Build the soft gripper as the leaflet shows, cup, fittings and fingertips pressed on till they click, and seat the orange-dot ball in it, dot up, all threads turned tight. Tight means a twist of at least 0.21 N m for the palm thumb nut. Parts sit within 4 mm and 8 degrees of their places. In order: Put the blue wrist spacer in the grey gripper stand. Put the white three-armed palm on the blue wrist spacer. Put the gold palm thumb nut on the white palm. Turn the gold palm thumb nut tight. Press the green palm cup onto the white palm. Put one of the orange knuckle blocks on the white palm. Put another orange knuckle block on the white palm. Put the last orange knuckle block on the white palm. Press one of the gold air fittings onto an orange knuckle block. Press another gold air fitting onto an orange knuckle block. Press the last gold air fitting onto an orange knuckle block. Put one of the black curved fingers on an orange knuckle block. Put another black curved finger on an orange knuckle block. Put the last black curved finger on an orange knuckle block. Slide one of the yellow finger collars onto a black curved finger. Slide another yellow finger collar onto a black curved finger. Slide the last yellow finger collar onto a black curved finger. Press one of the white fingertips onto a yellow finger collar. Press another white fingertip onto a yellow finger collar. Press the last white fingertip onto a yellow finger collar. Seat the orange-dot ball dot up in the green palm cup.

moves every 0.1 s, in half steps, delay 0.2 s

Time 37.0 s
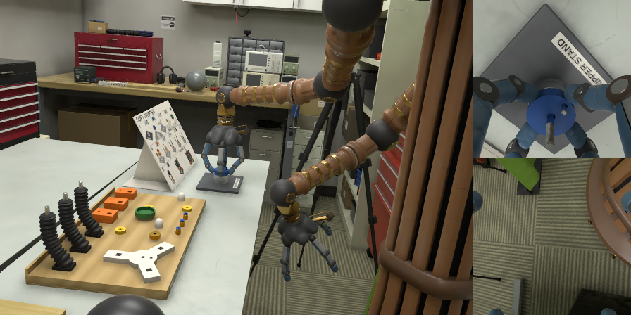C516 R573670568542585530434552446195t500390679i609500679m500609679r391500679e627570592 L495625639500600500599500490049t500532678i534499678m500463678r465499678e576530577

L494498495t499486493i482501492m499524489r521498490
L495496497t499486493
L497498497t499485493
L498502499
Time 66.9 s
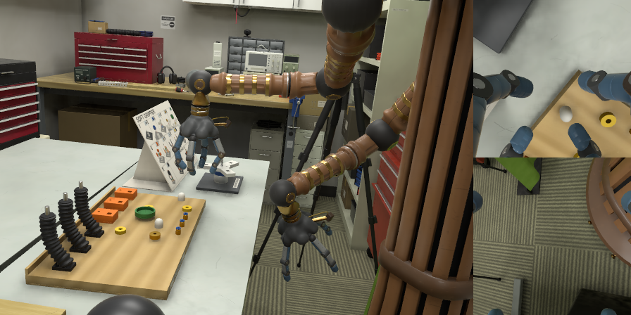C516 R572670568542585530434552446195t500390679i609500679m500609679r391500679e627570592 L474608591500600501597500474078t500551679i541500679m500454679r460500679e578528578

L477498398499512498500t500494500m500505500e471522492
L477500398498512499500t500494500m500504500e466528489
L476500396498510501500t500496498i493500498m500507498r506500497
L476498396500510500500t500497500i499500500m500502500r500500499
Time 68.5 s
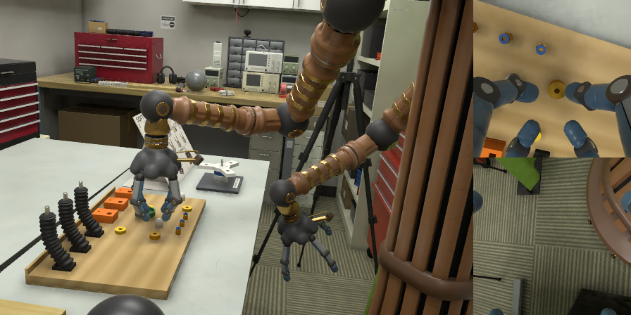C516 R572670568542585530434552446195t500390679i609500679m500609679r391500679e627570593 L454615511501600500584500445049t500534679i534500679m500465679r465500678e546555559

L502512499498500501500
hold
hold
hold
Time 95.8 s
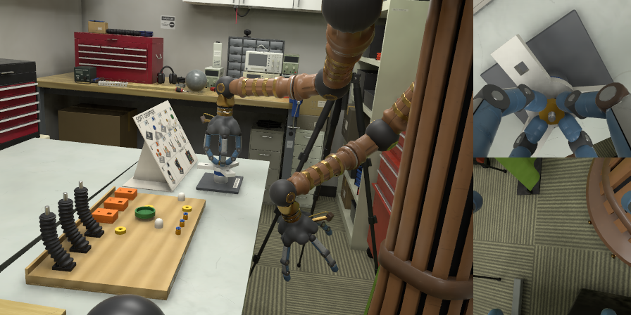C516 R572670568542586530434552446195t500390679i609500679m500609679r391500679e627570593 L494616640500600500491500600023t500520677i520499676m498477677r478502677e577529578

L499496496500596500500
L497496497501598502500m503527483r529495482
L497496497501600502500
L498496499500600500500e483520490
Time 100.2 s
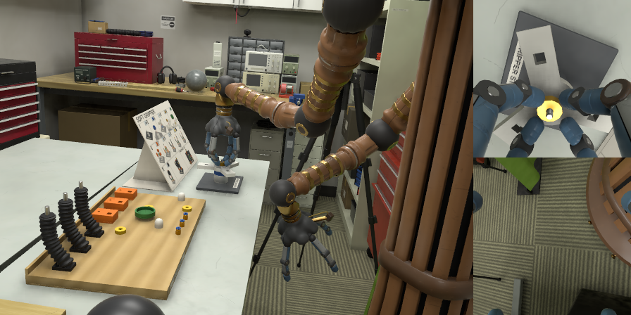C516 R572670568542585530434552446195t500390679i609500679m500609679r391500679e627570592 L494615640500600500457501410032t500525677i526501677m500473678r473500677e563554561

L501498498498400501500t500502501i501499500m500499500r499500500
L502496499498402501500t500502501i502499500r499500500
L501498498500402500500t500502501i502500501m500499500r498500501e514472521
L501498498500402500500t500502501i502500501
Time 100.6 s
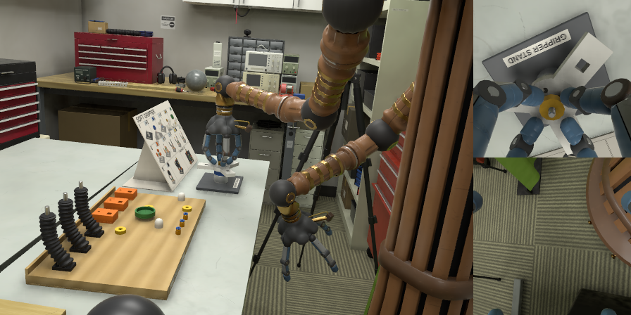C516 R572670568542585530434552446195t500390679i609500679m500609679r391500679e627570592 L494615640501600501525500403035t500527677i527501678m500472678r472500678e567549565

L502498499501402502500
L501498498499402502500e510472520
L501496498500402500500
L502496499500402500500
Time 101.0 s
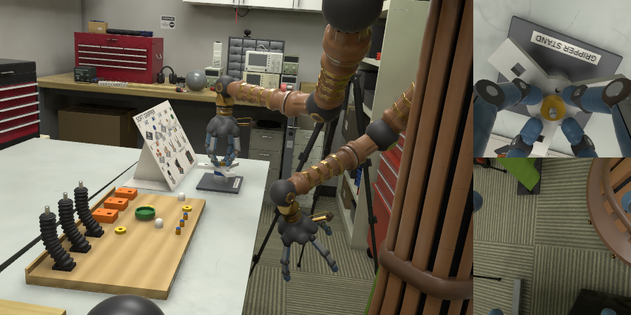C516 R572670568542585530434552446195t500390679i609500679m500609679r391500679e627570592 L494616640500600500590500455039t500529679i529500679m500471678r471500679e571544569

L499498498500402500500
L501498498500402500500e506470519
L501498498500402500500
L502496499500402500500
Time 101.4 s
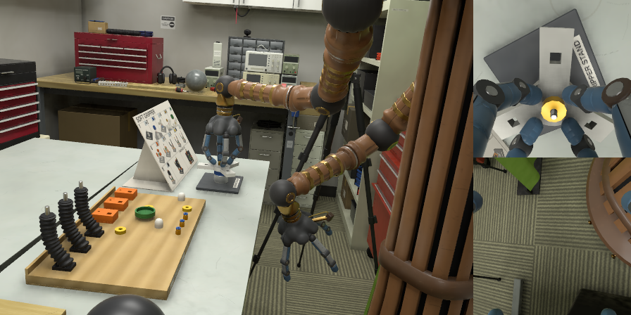C516 R572670568542585530434552446195t500390679i609500679m500609679r391500679e627570592 L494615640500600500598500520039t500530679i529500679m500471678r470500679e574538573

L499498498498402501500
L502496499498404501500e501470516
L501498498501406502500
L502498499500406500500
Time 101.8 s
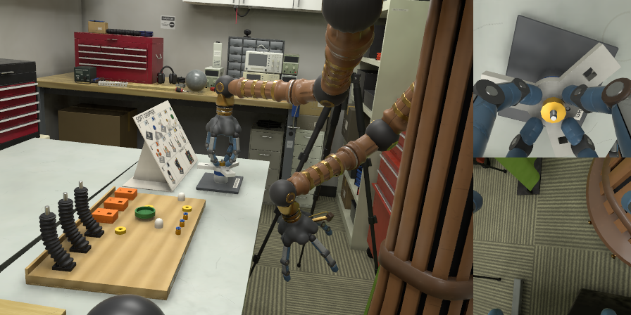C516 R572670568542585530434552446195t500390679i609500679m500609679r391500679e627570593 L494615640501600500548500587039t500530679i529500679m500471678r470500679e576532576

L501500498500406500500
L501500498500406500500e497476511
L501500498498406501500
L502498499500418500500
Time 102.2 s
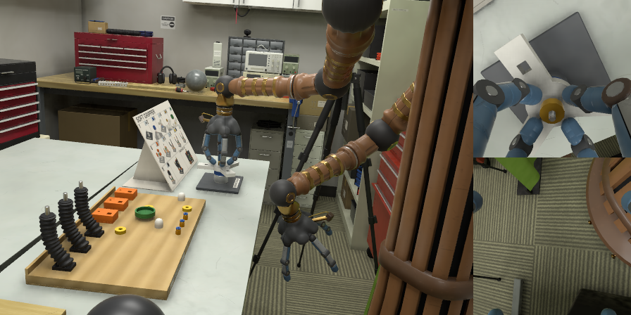C516 R572670568542585530434552446195t500390679i609500679m500609679r391500679e627570593 L494616640500600501477500597039t500530679i529500679m500471678r470500679e577527579

L499500498500454500500
hold
hold
Lt500499500i499500500r501500500
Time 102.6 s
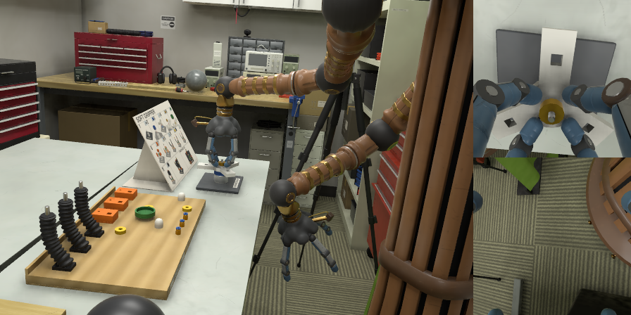C516 R572670568542585530434552446195t500390679i609500679m500609679r391500679e627570592 L494616640500600500430500571039t500530679i529500679m500471678r470500679e577524580

Lt500495500i495500500m500506500r505500500
Lm500509500
Lt500495500i495500500m500504500r506500500
Lt500495500i495500500m499500500r506500500
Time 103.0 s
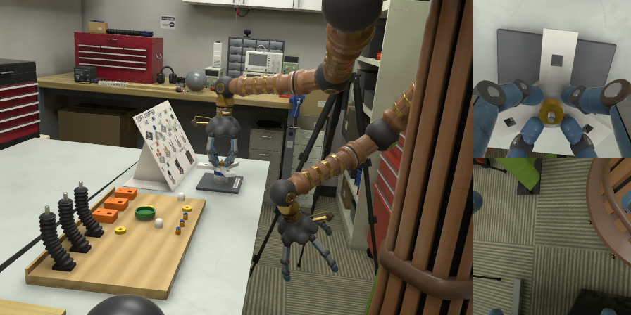C516 R572670568542585530434552446195t500390679i609500679m500609679r391500679e627570593 L494616640500600500428500570033t500527679i527500679m500474679r473500679e577524580

Lt500499499i499500499m500502499r502500499
Lt500495497i492500495m500511495r509500495
Lt500489493i483500490m500521489r518500489
Lt500483490i474500484m500529482r527500483
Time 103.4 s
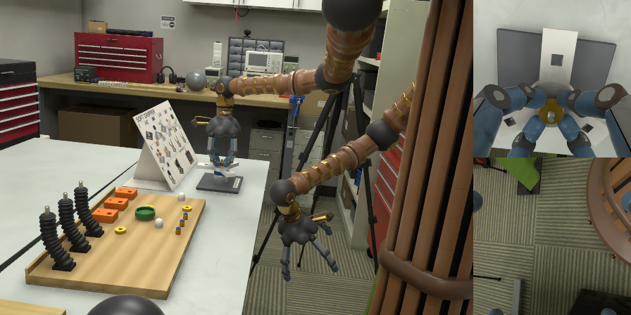C516 R572670568542585530434552446195t500390679i609500679m500609679r391500679e627570592 L494616640500600500429500570027t500522678i522500678m500476679r477500679e577524580

Lt500483489i473500483m499531481r529500481
Lt500483490
L499496498501530502500
L499496498501570502500e494510495
L500496500500592500500m501529482r528499482
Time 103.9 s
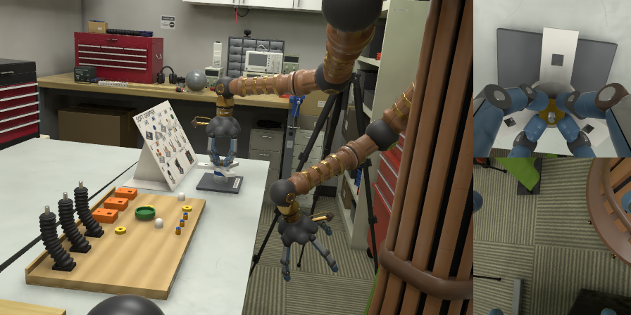C516 R572670568542585530434552446195t500390679i609500679m500609679r391500679e627570593 L494616640501600500429500570021t500519676i520501677m500478678r479500677e577524580

L500496500500596500500
L499494498502596499500
L499496498502598499500e491520492
L499496498501598502500
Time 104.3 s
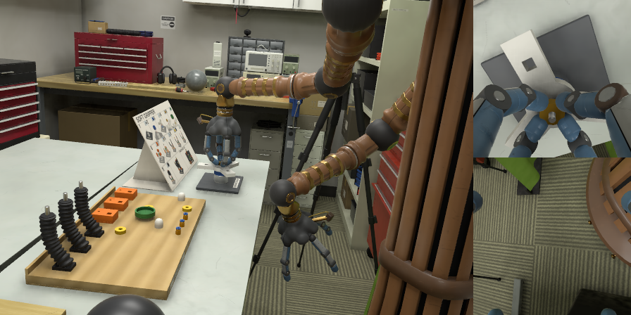C516 R572670568542585530434552446195t500390679i609500679m500609679r391500679e627569592 L494616640500600499474501597021t500519677i520500676m499479678r479501678e577527578

L499494498501596502500r528497482
L499494498502596499500
L497496497502596499500e483520490
L497494497500596500500
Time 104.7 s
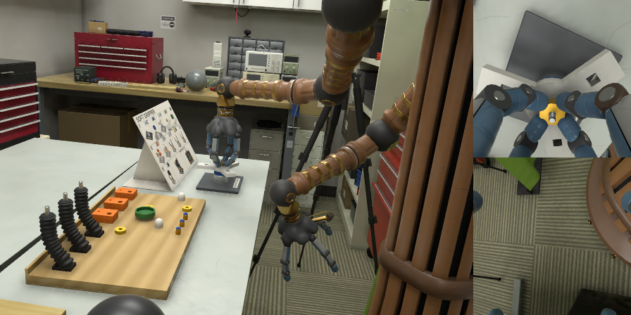C516 R572670568542586530434552446195t500390679i609500679m500609679r391500679e627570593 L494616640500600500555500584021t500520677i520500676m499479678r479501678e576533576

L498494499500598500500
L498494499500598500500
L497494497502598499500e482520488
L497494497502600499500
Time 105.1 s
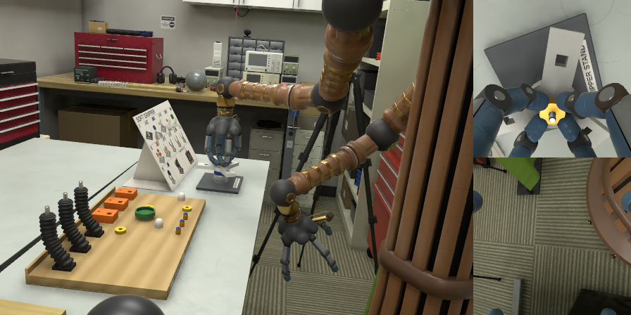C516 R573670568542585530434552446195t500390679i609500679m500609679r391500679e627570593 L494616640500600500597500524021t500520677i520501676m500479678r479501678e574539572

L498494499501602502500
L496494499501602502500e478520488
L496494499502602499500
L496494499502602499500
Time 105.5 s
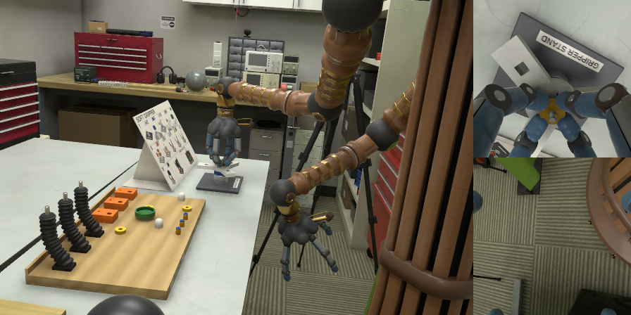C516 R573670568542586530434552446195t500390679i609500679m500609679r391500679e627570593 L494616640500600500587500450021t500520677i520501677m500479678r479501678e571545568

L496494499500600500500e476518488
L496494499500600500500
L496494499502602499500
L498494499502602501500e475516486
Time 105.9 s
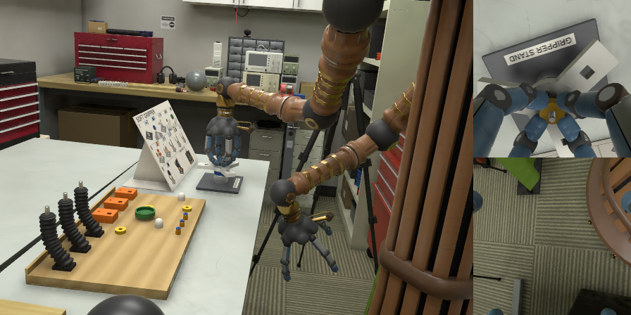C516 R572670568542586530434552446195t500390679i609500679m500609679r391500679e627570593 L494616640500600500535500406021t500520677i520501677m501479678r479501677e567550565

L498494499502602501500
L498494501502602499500
L498494501500602500500
L498494501502600499500e474510491
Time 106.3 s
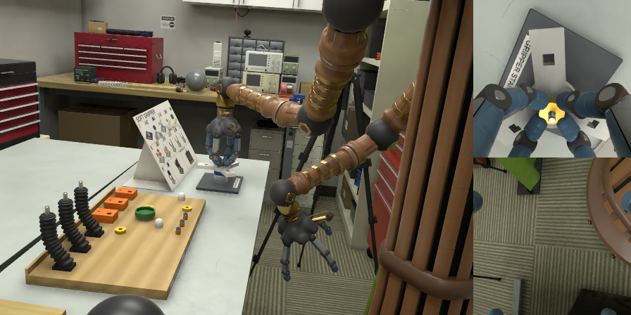C516 R572670568542585530434552446195t500390679i609500679m500609679r391500679e627569592 L494616639500600500450500413021t500520677i520501677m501479678r479501677e563554561

L498494501502600499500
L498494501502602501500
L498494501502602501500e474510489
L498494501502602499500
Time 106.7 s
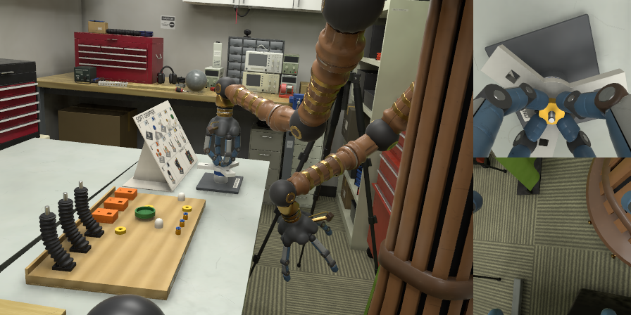C516 R572670568542585530434552446195t500390679i609500679m500609679r391500679e627570592 L494617640500600500407500464021t500520677i520501677m501479678r479500677e557558557

L500494500500602500500
L500494500500592500500e477504494
L499494498502554499500
hold
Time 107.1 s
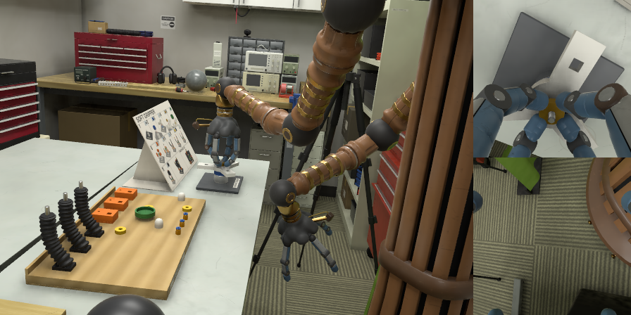C516 R572670568542585530434552446195t500390679i609500679m500609679r391500679e627570593 L494617640500600499413500549021t500520677i520501677m501479678r479500677e552561554

hold
Li475499484m500528483r526498484
L500494500500496500500t500492495i487499493m500514492r513499493
L500494500500490500500t500501500i500500501m500501500r501500500
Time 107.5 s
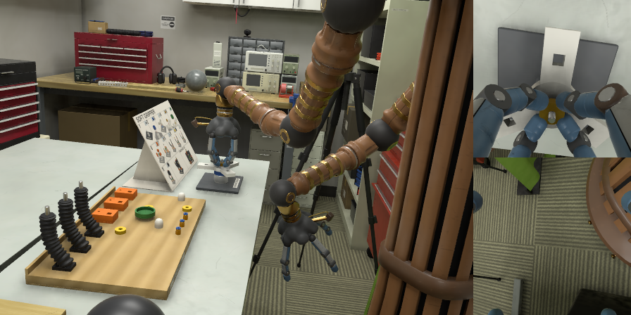C516 R572670568542585530434552446195t500390679i609500679m500609679r391500679e627570593 L494617640500600500427500569021t500520677i520501677m500479678r479500677e551562553

L499494498500480500500i501500500m500499500r499500500
L499494498501464502500t500502500i501500499m500499499r499500499
L500494500501436502500t500502500i502500499m500499499r499501499
L502494499500410500500t500503500i503500500m499498499r498501499e520484519
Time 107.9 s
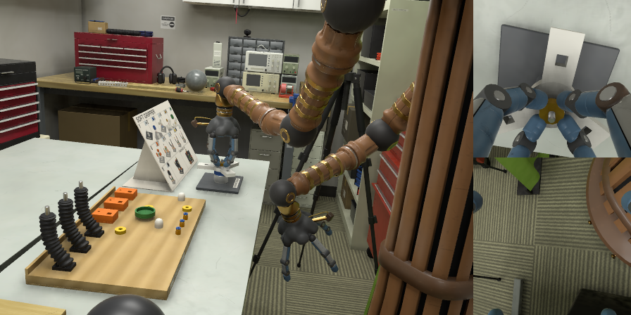C516 R572670568542585530434552446195t500390679i609500679m500609679r391500679e627570593 L494616640500600500422500562025t500521677i521501678m501476679r477500679e551561554

L502494499500400500500t500505501i506499501m499496500r496501500
L504496499500398500500t500505501i506499501m498496499
L503498497500398500500t500504501m499497500r497500501e523480521
L501498498500400500500i502500501r498500501
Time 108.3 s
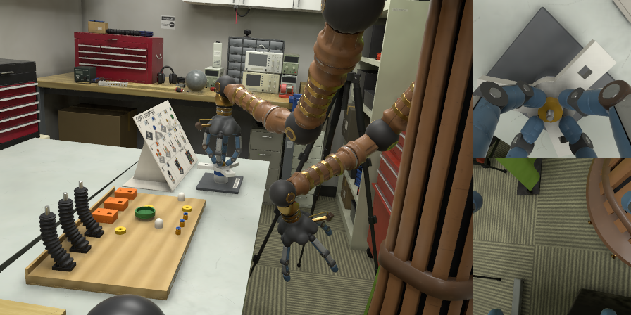C516 R572670568542585530434552446195t500390679i609500679m500609679r391500679e627570593 L494615640500600500400500505032t500525677i525501677m501473678r474500678e555559556

L502498499500400500500t500502501i501500501
L502498499498398501500e519478524
L501498498498398501500
L502496499500398500500
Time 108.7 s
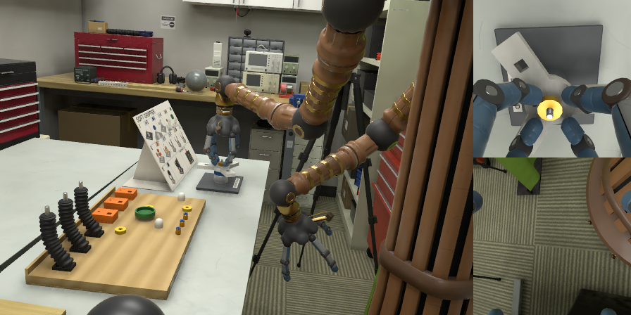C516 R572670568542585530434552446195t500390679i609500679m500609679r391500679e627570592 L494615640500600501426501433039t500529679i529500679m500470678r471500679e560556559

L501496498500398500500e517472522
L502496499498400501500
L501498498498400501500
L501498498500398500500e517474522
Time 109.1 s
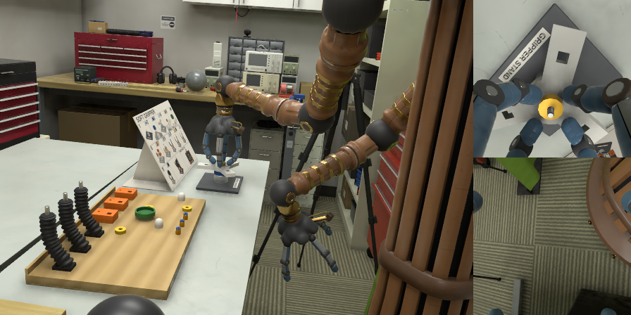C516 R572670568542585530434552446195t500390679i609500679m500609679r391500679e627570593 L494615640500600501496501400040t500530679i530500679m500470678r471500679e566552564

L502498499500398500500
L502496499498400501500
L501496498498402501500e510470520
L501498498500404500500
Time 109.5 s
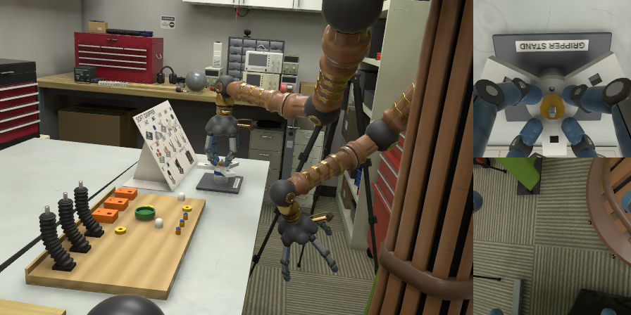C516 R572670568542585530434552446195t500390679i609500679m500609679r391500679e627570593 L494615640501600500568500427040t500530679i530500679m500470678r471500679e570546568

L502498499501404502500
L501498498501402502500e507472519
L499496498500402500500
L499496498500404500500
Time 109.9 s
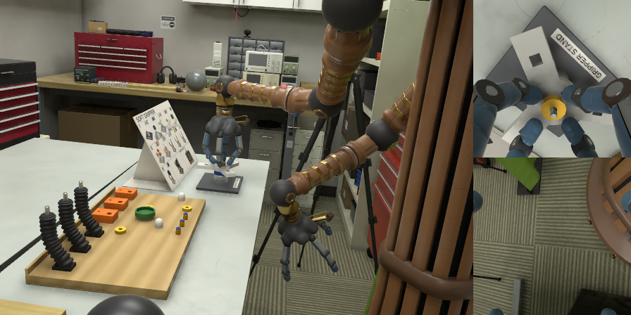C516 R572670568542585530434552446195t500390679i609500679m500609679r391500679e627570593 L494615640501600500599500484040t500530679i530500679m500470678r471500679e573541571

L501498498498404501500
L502498499500404500500e503470518
L501498498500404500500
L501498498500402500500
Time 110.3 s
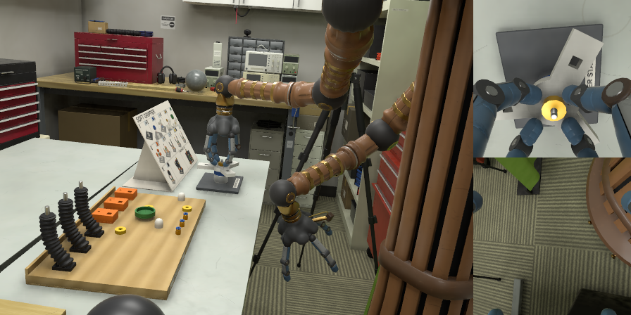C516 R572670568542585530434552446195t500390679i609500679m500609679r391500679e627570592 L494615640500600500577500564040t500530679i530500679m500470678r471500679e575535575

L501498498499402502500
L502500499498404501500e498474513
L502500499500406500500
L501498498500436500500
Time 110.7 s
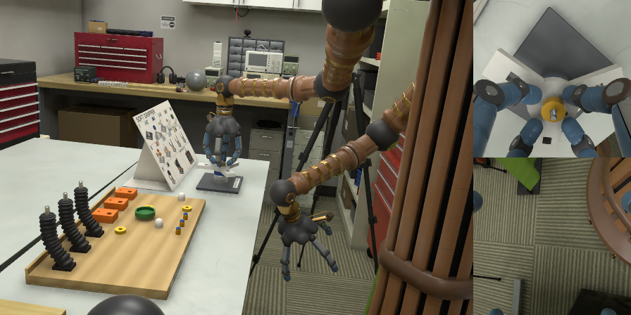C516 R572670568542585530434552446195t500390679i609500679m500609679r391500679e627570593 L494615640500600500512500599040t500530679i530500679m500470678r471500679e577529577

L501498498
hold
L499498498501500502500
hold
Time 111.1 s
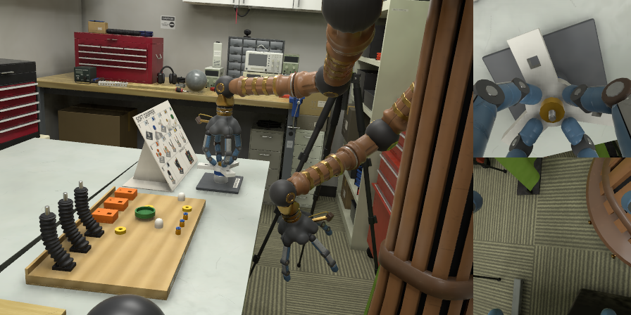C516 R572670568542585530434552446195t500390679i609500679m500609679r391500679e627570593 L494616640500600500466500594040t500530679i530500679m500470678r471500679e577526579

Lt500498500i498500500r502500500
Lt500494500i495500500m500506501r505500500
Li495500500m500510501
Lt500494500i495500500m500505500r505500500
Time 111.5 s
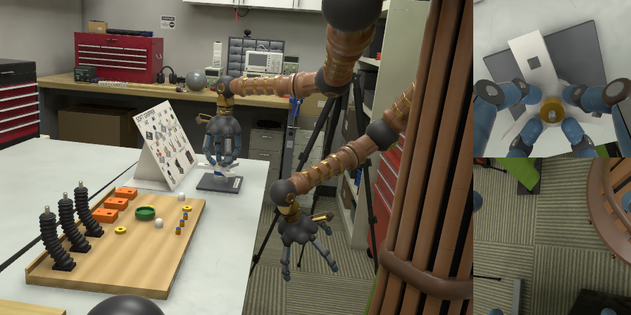C516 R572670568542585530434552446195t500390679i609500679m500609679r391500679e627570593 L494616640500600500466500594040t500529679i529500679m500470678r471500679e578526579

Lt500495500i494500500m500506499r502500500
Lt500498499i497500499m500505498r504500499
Lt500493495i489500494m500515493r513499493
Lt500490493i486500491m500519489r517499490
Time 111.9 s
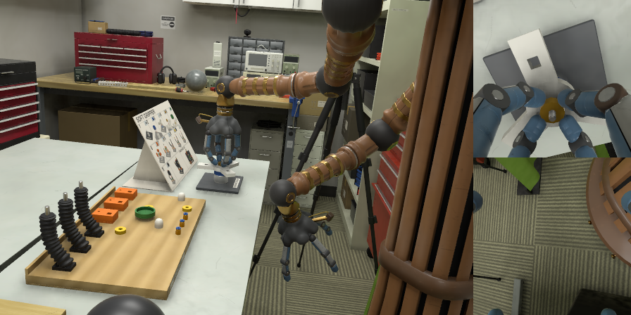C516 R572670568542585530434552446195t500390679i609500679m500609679r391500679e627570593 L494616640500600500466500594027t500522680i523500679m500476680r475501680e578526579

L501498498500502500500m500519490r517499491
L499496498500534500500t500488494i485499491m499521488r519499489e488516493
L500496500500574500500t500485492i481499489m499525486r523499487
L499496498500592500500t500484491i479500487m500527484r526498485
